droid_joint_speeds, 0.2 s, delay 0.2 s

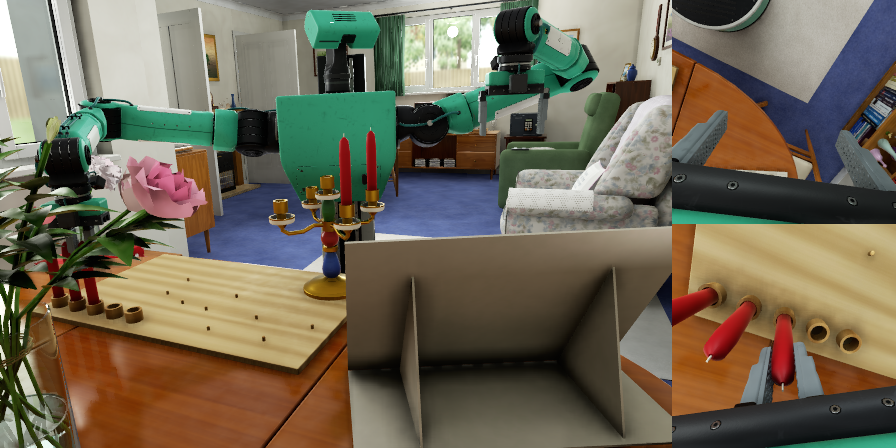R joints 114 67 -121 94 98 -80 12, 575 -484 133, 0 0 -100, -20 98 0, 20. L joints 11 108 17 126 122 -101 41, 352 405 344, 0 0 -100, 0 100 0, 110. Torso joints 474. Base. Camera 1427 134 427, -96 -11 -26, -10 99 -5

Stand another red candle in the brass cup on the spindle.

[0.20, -0.12, 0.04, 0.29, 0.12, -0.15, 0.39, 0.92, 0.00, -0.01, -0.01, 0.01, -0.01, 0.00, 0.00, 0.00, 0.006, 0.000, 0.000, 0.00]
